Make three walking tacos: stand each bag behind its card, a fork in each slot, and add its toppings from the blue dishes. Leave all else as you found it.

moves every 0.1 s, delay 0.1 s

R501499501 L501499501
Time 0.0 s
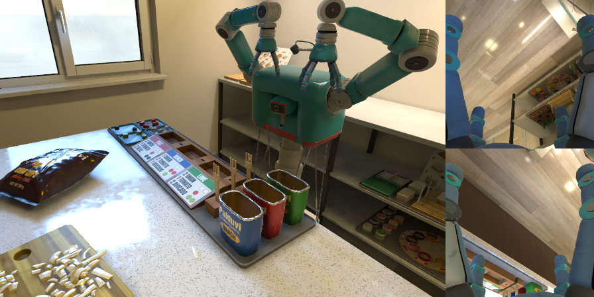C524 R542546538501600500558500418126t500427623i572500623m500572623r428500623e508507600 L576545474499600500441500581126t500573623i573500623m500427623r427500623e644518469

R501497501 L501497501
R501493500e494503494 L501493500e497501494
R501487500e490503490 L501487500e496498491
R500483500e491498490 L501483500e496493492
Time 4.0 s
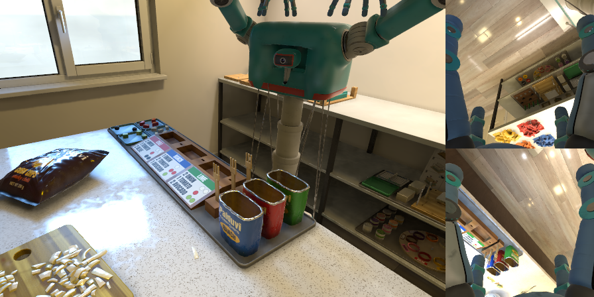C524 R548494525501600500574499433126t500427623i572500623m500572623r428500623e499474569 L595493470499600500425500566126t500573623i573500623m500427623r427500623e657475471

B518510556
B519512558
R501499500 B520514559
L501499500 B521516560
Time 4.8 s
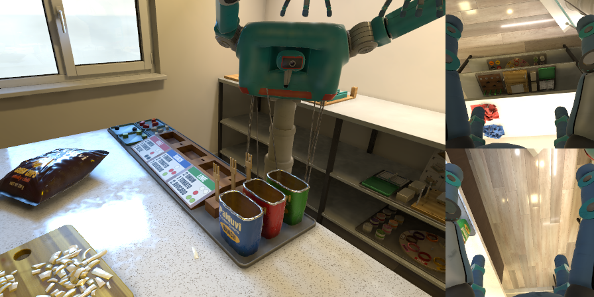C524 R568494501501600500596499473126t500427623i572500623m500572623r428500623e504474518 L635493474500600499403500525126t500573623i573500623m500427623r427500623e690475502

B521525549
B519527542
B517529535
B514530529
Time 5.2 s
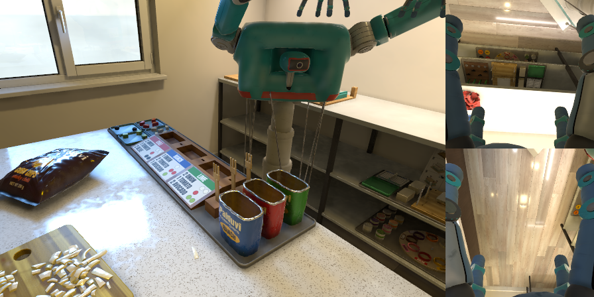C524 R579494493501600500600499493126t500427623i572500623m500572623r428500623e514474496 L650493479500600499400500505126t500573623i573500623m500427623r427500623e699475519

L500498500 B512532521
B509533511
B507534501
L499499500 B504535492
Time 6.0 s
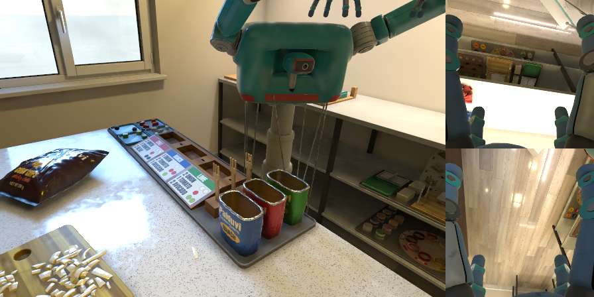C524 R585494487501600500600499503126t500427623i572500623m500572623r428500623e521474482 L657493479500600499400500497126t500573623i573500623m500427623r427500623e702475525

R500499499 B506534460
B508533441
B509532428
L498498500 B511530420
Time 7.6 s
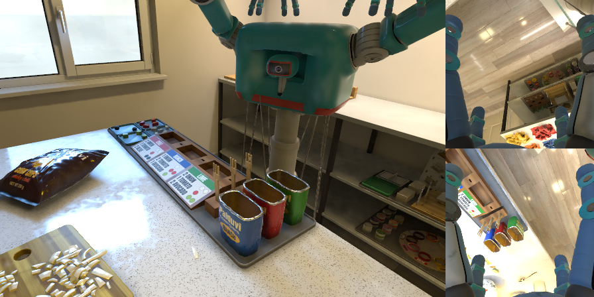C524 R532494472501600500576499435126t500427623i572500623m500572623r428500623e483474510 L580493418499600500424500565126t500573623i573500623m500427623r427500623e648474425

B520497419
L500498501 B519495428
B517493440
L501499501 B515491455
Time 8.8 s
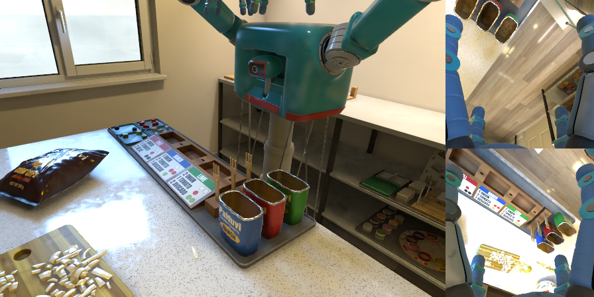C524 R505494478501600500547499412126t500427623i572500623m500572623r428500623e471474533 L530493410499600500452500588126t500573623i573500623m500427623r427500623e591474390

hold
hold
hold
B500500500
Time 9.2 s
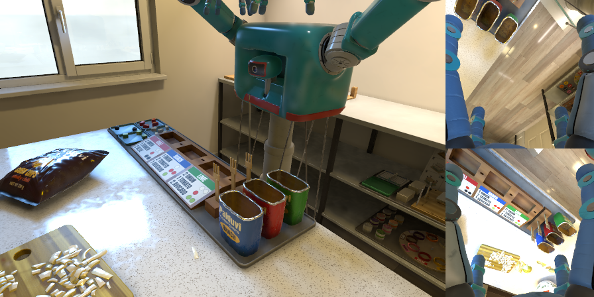C524 R504494478501600500547499412126t500427623i572500623m500572623r428500623e471474533 L530493410499600500452500588126t500573623i573500623m500427623r427500623e591474391

Li504500498r496500498
Li512500494r488500494
Li515500492r485500492
Li516500491r484500491
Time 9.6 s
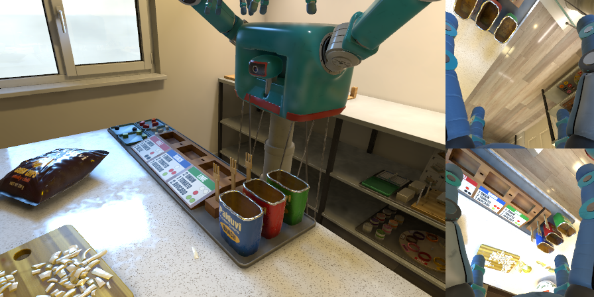C524 R505494478501600500547499412126t500427623i572500623m500572623r428500623e472474533 L530493410499600500452500588126t500573623i579500620m500427623r421500620e591474391

Li513500491r487500491
Li510500492r490500492
hold
hold
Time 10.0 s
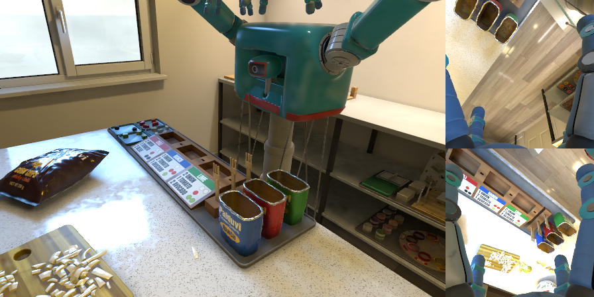C524 R504494478501600500547499412126t500427623i572500623m500572623r428500623e471474533 L530493410499600500452500588126t500573623i594500610m500427623r406500610e591474391

R489507507500496500500e490500512 L502509497499500501500t500499500m500501500
R478515514500493500500e480499525 L503519494499499502500
R468521520500490500500e475499534 L504525493499498502500t500495502i499500501m500508503r501500501
R464524522500488500500e476498540 L504526492498499502500t500499500i500500501m500501500r500500501
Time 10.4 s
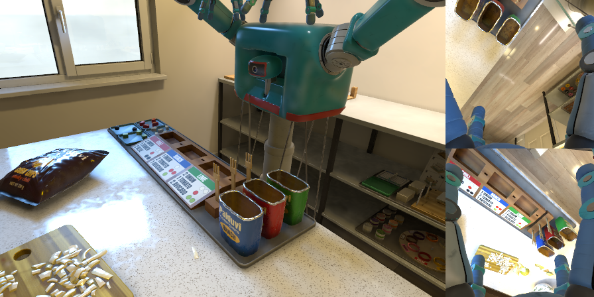C524 R498498482501600499553499416126t500427623i572500623m500572623r428500623e467474538 L531498408498600499451500587126t500572623i596500608m500428623r404500608e594477390

R462526523500488500500e478501541 L505527491498499502500t500495501i499500501m500507502r501500501
R462526524500488500500e478510536 L505527491499499502500t500500499i500500499m500499499r500500499
R461526524501487501500e477519532 L505528491499498502500t500495501i499500501m500508502r501500501
R461526523500487501500e478523530 L504527491499498502500t500501499i502500498m500498498r498500498
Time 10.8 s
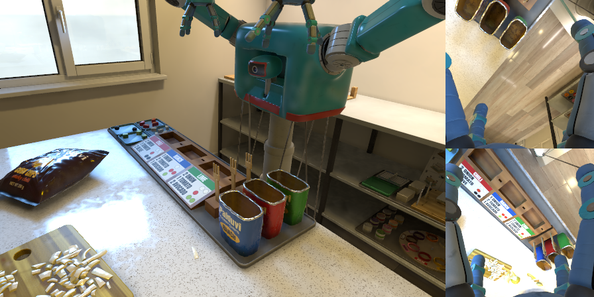C524 R481510492501600500568499427126t500427623i572500623m500572623r428500623e457475555 L532511404495600497449500586122t500568624i594500610m500433625r406500610e601482388

R461526523500488500500 L504527491498499503500t500497501i502500498m500504501r498500498
R462525523500488500500 L504527491498499503500t500502499i502500498m500496498r498500498
R462525523500488501500 L505527491499499502500t500501499i503500497r497500497
R462525523500488501500 L505527491499499502500t500501499i502500498m500497499r498500498
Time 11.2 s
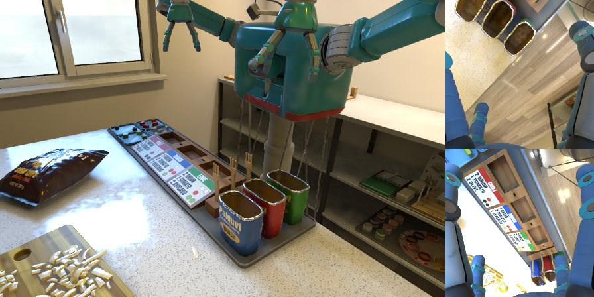C524 R464522502500600500581499441126t500427623i572500623m500572623r428500623e448486569 L533523400491599494447500585119t500567624i594500611m500434624r406500611e607486388

R461525523501489500500 L504527491498499503500i503500497m500499499r497500497
R461525523500489500500 L504526492498499503500t500499500i502500498
R462525523500489501500e497516528 L505527491499499502500t500495501i502500498m500506502r498500498
R462525524500489501500 L505527491499499502500t500498500i503500497m500502500r497500498
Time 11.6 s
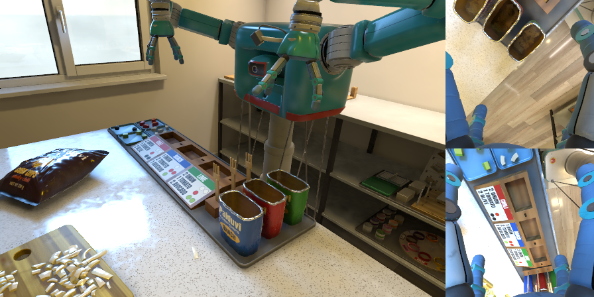C524 R446534512500600500590499456126t500427623i572500623m500572623r428500623e444496581 L535536395488599492446500584121t500567623i593500611m500433623r406500611e613489388

R461525523500489500500 L505527491498499503500t500495501i502500498m500508502r498500498
R461525523500489500500 L504527491498498503500t500500499i503500497m500500499r497500497
R461525523500490501500 L504526491t500495501i503500498m500507501r499500499
R461525523500490501500 L504526491499499502500t500501499i504500497m500498498r499500499
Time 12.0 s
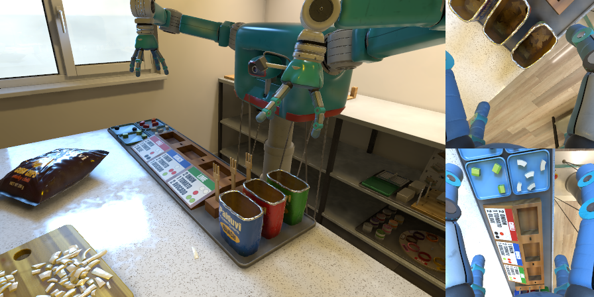C524 R429546523500600500596500471126t500427623i572500623m500572623r428500623e444503592 L536549391484598489444500583112t500563624i593500612m500438624r405500609e617492389

R461526522500489500500 L504526492t500496501i503500498m500505501r500500501
R463526522500489500500 L504525493500499501500t500501499i502500498m500498499r499500500
R468523519500491501500e501509508 L502520494t500502499m500497499
R475518515500494501500e500505503 L502514496t500503499
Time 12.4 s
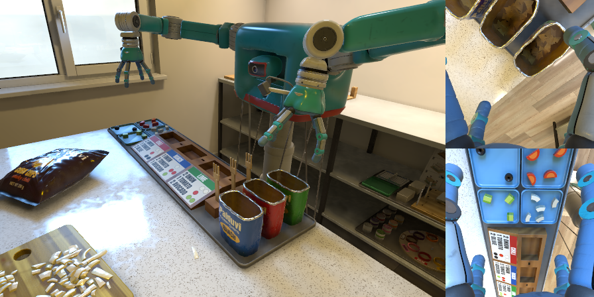C524 R413558533501600500599499486126t500427623i572500623m500572623r428500623e444509597 L538560387483598488443500582108t500561624i596500609m500440624r404500609e619494390

R487510508 L502507499
R497503503500499500500 Lm500499500
hold
hold
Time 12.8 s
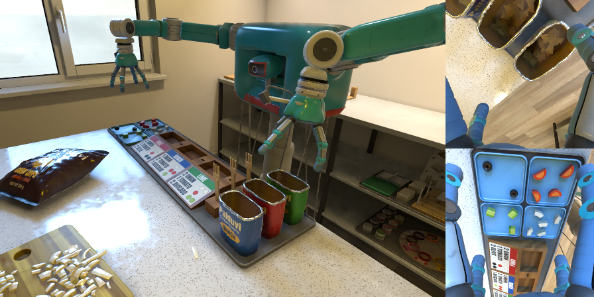C524 R407562536500600500600500490126t500427623i572500623m500572623r428500623e444511598 L538563387483598488443500582114t500564623i596500608m500436623r404500608e618494389

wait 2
R501497500 L500498500
L500497500
R501497500
hold
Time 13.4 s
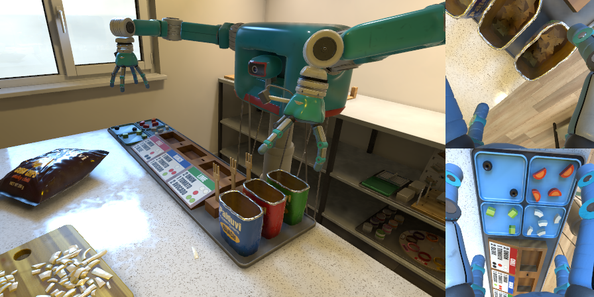C524 R408562536500600500600500490126t500427623i572500623m500572623r428500623e444511598 L538563386483598488443500582114t500564623i596500608m500436623r404500608e618494389

hold
hold
L502514507
L502530514500499500500
L502539515
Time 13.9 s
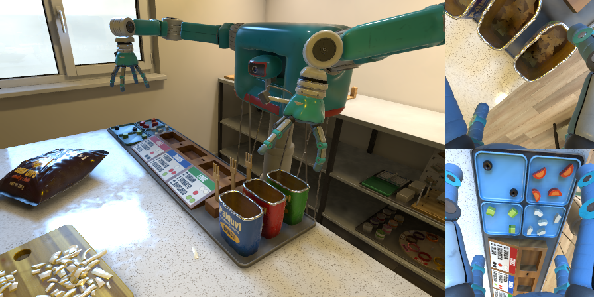C524 R408561536500600500600500490126t500427623i572500623m500572623r428500623e444511598 L538565388483598488443500582114t500564623i596500608m500436623r404500608e618494389

L502541513500499500500
L501534508
L501524503e489504494
L501511500
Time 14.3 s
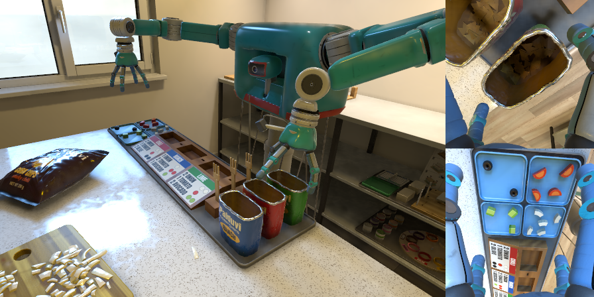C524 R408561536500600500600500490126t500427623i572500623m500572623r428500623e444511598 L538582393483598488442500581114t500564623i596500608m500436623r404500608e612498385

hold
L501499501
Lt500495500m500504500
R501499500 Lt500487500m500512500
hold
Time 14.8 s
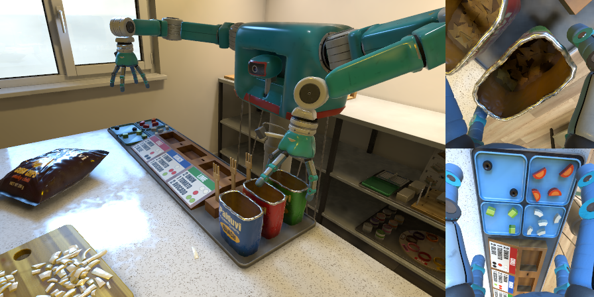C524 R408561536500600500600500490126t500427623i572500623m500572623r428500623e444511598 L539586393483598488442500581113t500563623i596500608m500437623r404500608e610498385

Lm500512500
Lt500504501m500502501
Lt500503501i496500503m500505501r503500503
Li495500504m500504501r505500504
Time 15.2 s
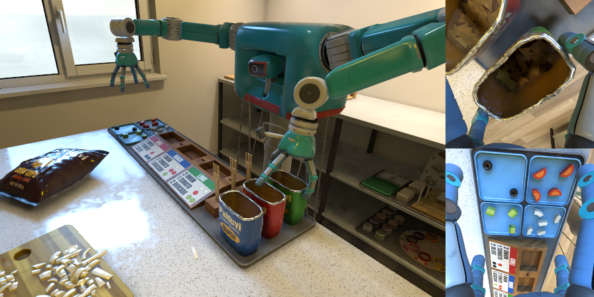C524 R408561536500600500600500490126t500427623i572500623m500572623r428500623e444511598 L539586393483598488442500581097t500556623i596500608m500445623r404500608e610498385

Lt500497500i495500504m500506500r505500504
Lt500496500i496500503r504500503
Lt500495500i496500503m500505500r505500503
Li496500503m500506500r504500503
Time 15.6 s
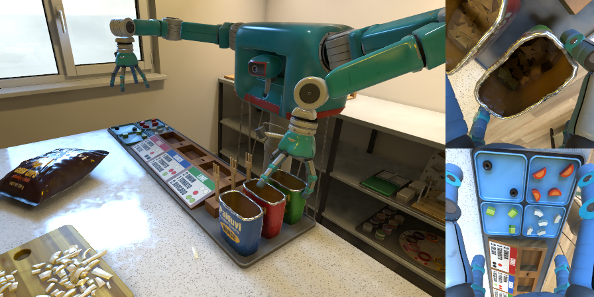C524 R408561536500600500600500490126t500427623i572500623m500572623r428500623e444511598 L539586393483598488442500581096t500557624i591500613m500447624r409500613e610498385

L501496500r504500503
L501482500i497500502
L500465500
L500452501
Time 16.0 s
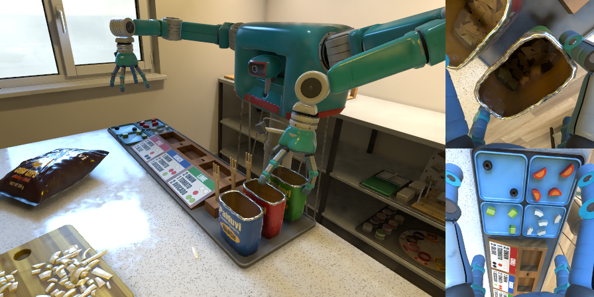C524 R408561536500600500600500490126t500427623i572500623m500572623r428500623e444511598 L539581393483598488442500581095t500556623i587500615m500448624r413500616e611497385

L501446501
L499444501t500496500m500506500
L495446504
L484456514
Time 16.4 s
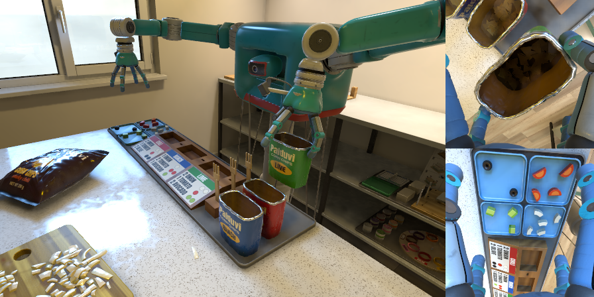C524 R408561536500600500600500490126t500427623i572500623m500572623r428500623e444511598 L538557393483598488442500581093t500556623i587500616m500448624r414500616e618493389

L472468526499500500500
L464482533e452489487
L460492536
L459497537
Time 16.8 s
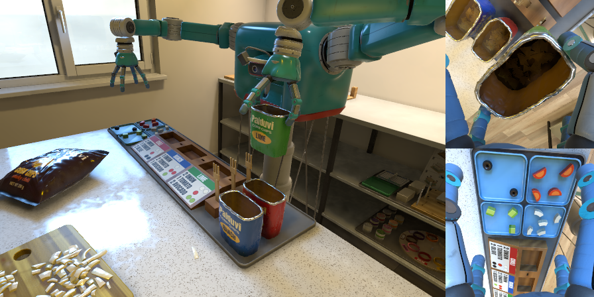C524 R408562536500600500600500490126t500427623i572500623m500572623r428500623e444511598 L525546405483598487442500582092t500555623i587500616m500449623r414500616e606490386

L460499538t500496500m500506500
L460500538500501501500e440493504
L460504537e441494509
L464516534
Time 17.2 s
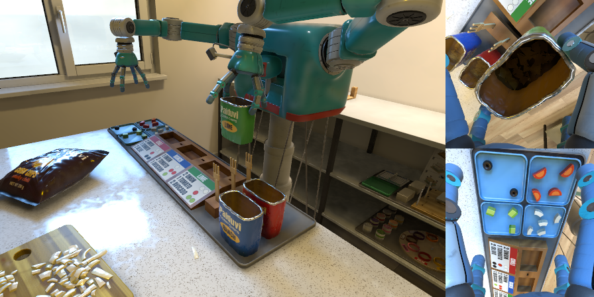C524 R408562536500600500600500490126t500427623i572500623m500572623r428500623e444511598 L507546422483598487443501582091t500554623i587500616m500450623r414500616e578486385

L470529528
L481542519
L490548510
L497545504t500496500m500506499e483524500
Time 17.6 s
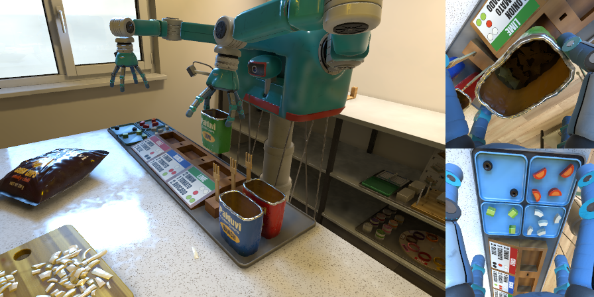C524 R408562536500600500600500490126t500427623i572500623m500572623r428500623e444511598 L496561432483598487442501582090t500554623i587500616m500450623r414500616e557490389

L501537502e491519498
L502520501e496510499
hold
hold
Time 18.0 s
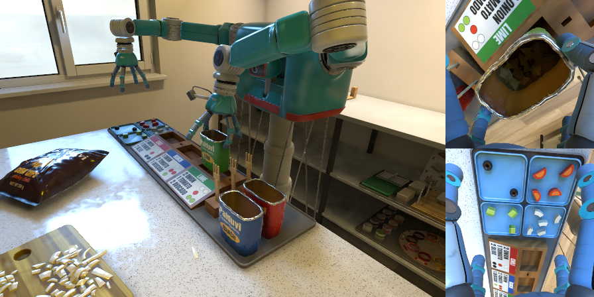C524 R408562536500600500600500490126t500427623i572500623m500572623r428500623e444511598 L495575433483598488443500582089t500553623i587500616m500451623r414500616e552498389

L501498500
L501500500
L502505501
L503510502
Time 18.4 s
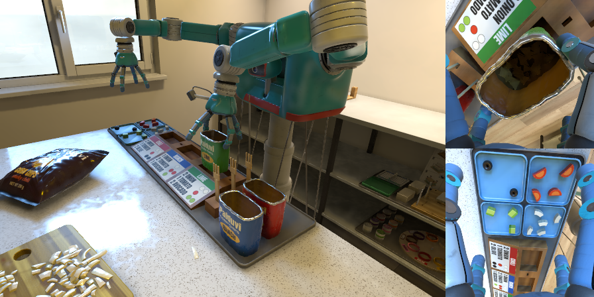C524 R408561536500600500600500490126t500427623i572500623m500572623r428500623e444511598 L495575433483598487443500582088t500553623i587500616m500451623r414500616e552498389

L502513502t500494500m500506500
L501514501
L501512501
L501509501
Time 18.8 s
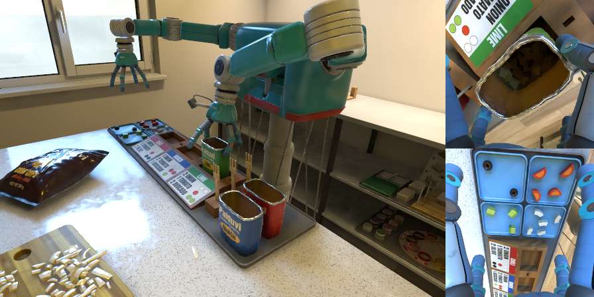C524 R408561536500600500600500490126t500427623i572500623m500572623r428500623e444511598 L496581433483598487443500582087t500552623i587500616m500451623r414500616e550502389

L501504500
hold
hold
hold
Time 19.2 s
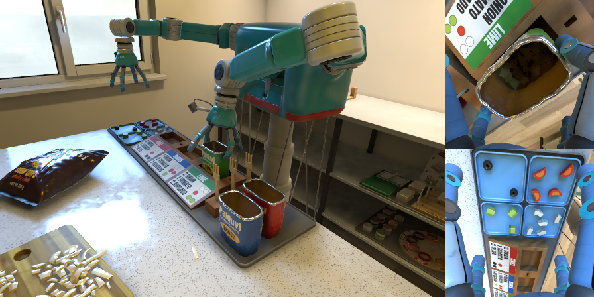C524 R408561536500600500600500490126t500427623i572500623m500572623r428500623e444511598 L496583433483598487443500582086t500551623i587500616m500452623r414500616e550504389

Lt500498500m500503500
Lt500501500m500499500
Lt500502500m500498500
Lt500503500m500497500
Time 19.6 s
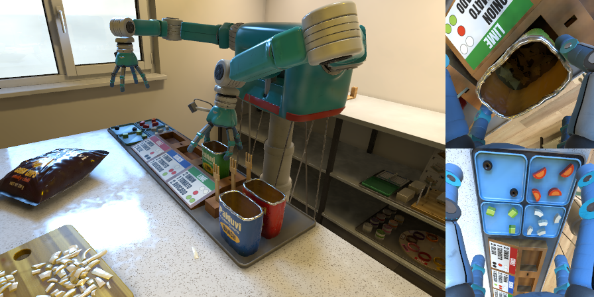C524 R408561536500600500600500490126t500427623i572500623m500572623r428500623e444511598 L496583433483598487443500582087t500552623i587500616m500451623r414500616e550504389

Lt500504500m500496500
Lt500507500i503500498m500491500r497500498
Lt500510500i506500496m500487500r494500496
Lt500507500i507500495r492500494
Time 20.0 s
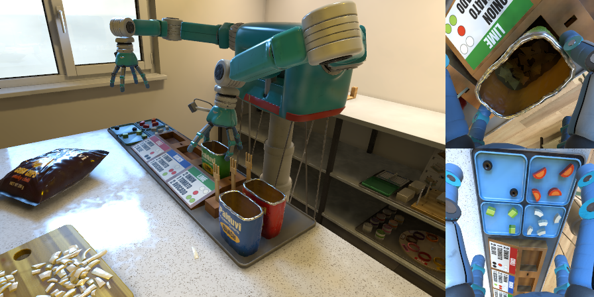C524 R408561536500600500600500490126t500427623i572500623m500572623r428500623e444511598 L496583433483598487443500582100t500558623i588500615m500445623r412500615e550504389

Lt500504500i506500495
Li504500496r496500497
Li503500497r497500497
hold
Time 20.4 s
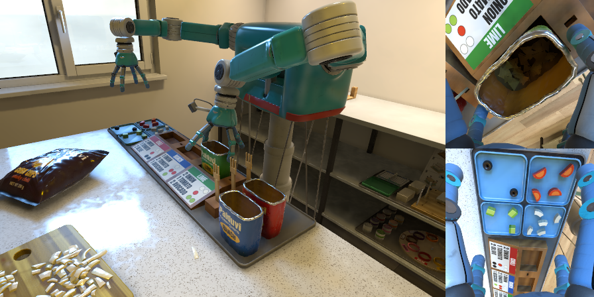C524 R408561536500600500600500490126t500427623i572500623m500572623r428500623e444511598 L496583433483598487443500582114t500564623i594500610m500436623r406500611e550504389

Li501500500
hold
L501490501i501500500
L501474501
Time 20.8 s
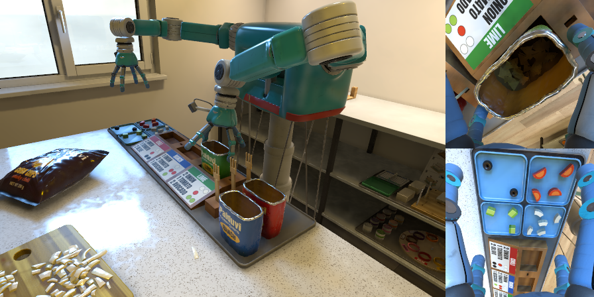C524 R408561536500600500600500490126t500427623i572500623m500572623r428500623e444511598 L496583433483598487443500582114t500564623i596500608m500436623r404500608e550504389

L503461496
L507454488
L514462476e535478492
L521478464e546486488
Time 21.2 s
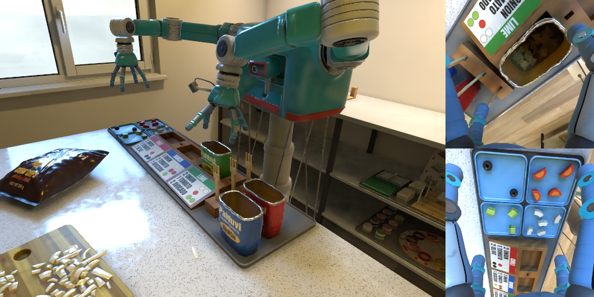C524 R408561536500600500600500490126t500427623i572500623m500572623r428500623e444511598 L498567430482598488443500582114t500564623i595500609m500436623r404500608e556496388

L525491456
L527498453
L527499453
L526499454501499500500
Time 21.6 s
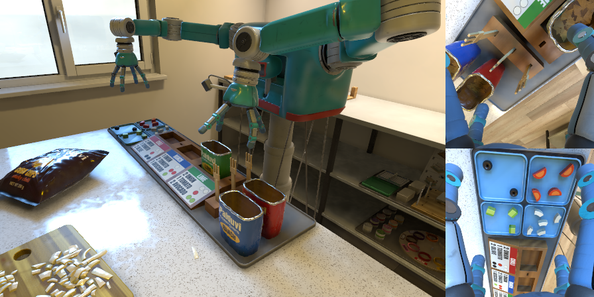C524 R408561536500600500600500490126t500427623i572500623m500572623r428500623e444511598 L508563410483598488443500582114t500564623i595500609m500436623r404500608e577493383

L526499454
L526500453
L524504458
L519510467
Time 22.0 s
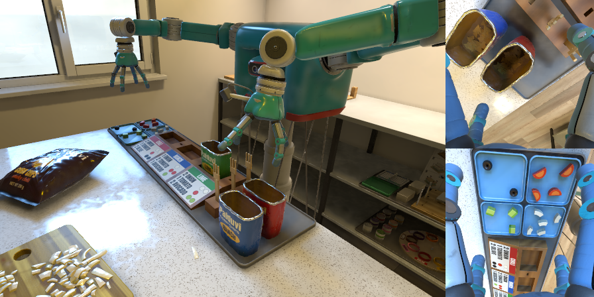C524 R408561536500600500600500490126t500427623i572500623m500572623r428500623e444511598 L519564389482598489442499581114t500564623i595500609m500436623r404500608e597495383

L512511478
L506505490
hold
hold
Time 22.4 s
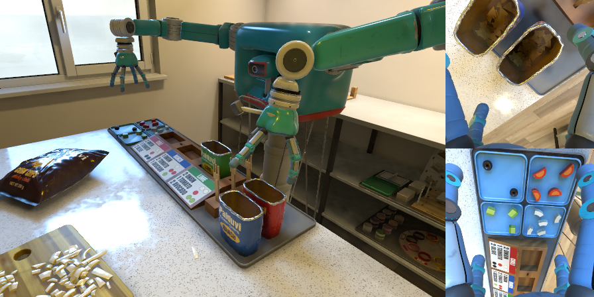C524 R408561536500600500600500490126t500427623i572500623m500572623r428500623e444511598 L524567381482598488442499581114t500564623i595500609m500436623r404500608e603496383

hold
L500499501
hold
L500499501
hold
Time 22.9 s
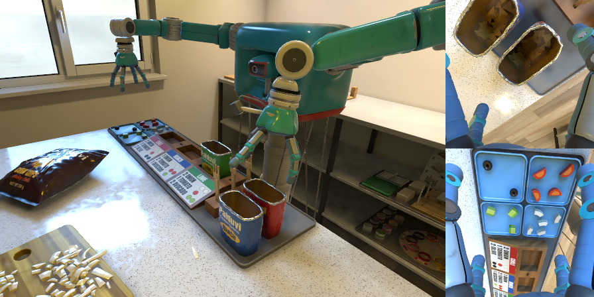C524 R408561536500600500600500490126t500427623i572500623m500572623r428500623e444511598 L523567381482598488442499581114t500564623i595500609m500436623r404500608e603496383

hold
L500512502
L499525502500499499500e489505496
L500531501e487506496
L500531501
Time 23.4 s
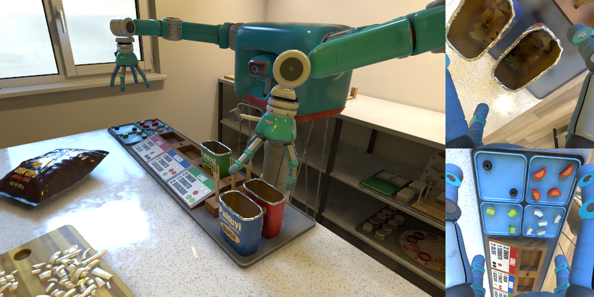C524 R408561536500600500600500490126t500427623i572500623m500572623r428500623e444511598 L523573382483598488441500581114t500564623i595500609m500436623r404500608e601497383

L501526501
L501518500
L501508500
L500502501
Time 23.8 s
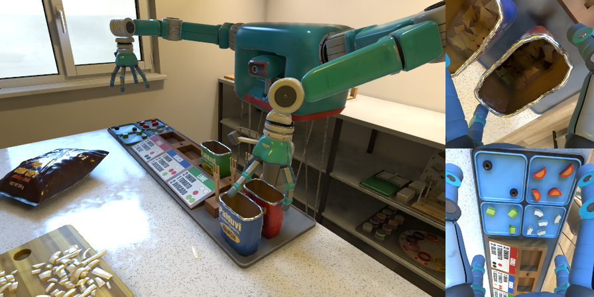C524 R408561536500600500600500490126t500427623i572500623m500572623r428500623e444511598 L523585382484598488441500581114t500564623i595500609m500436623r404500608e597500381

hold
Lt500496500i501500499m500505500
L501498500t500488500m500513500
Lm500513500
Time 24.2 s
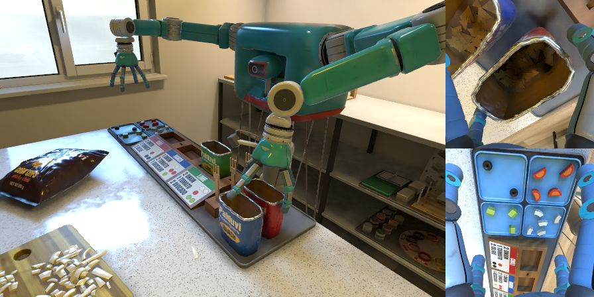C524 R408561536500600500600500490126t500427623i572500623m500572623r428500623e444511598 L523586382484598488441500581113t500563623i595500609m500437623r404500608e597501381

Lt500491500m500513500
Lt500503501m500503501
Lt500502501i499500500m500506501r503500503
Li498500502m500504501r504500504
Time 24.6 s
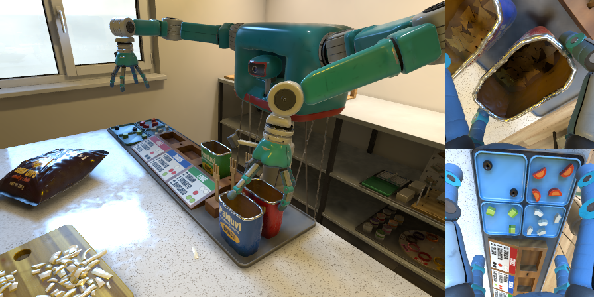C524 R408561536500600500600500490126t500427623i572500623m500572623r428500623e444511598 L523586382484598488441500581097t500556623i595500610m500446623r404500608e597501381

Lt500496500i497500502m500506500r505500504
Lt500495500m500506500
Lt500495500i499500501r502500502
Li496500503r504500503
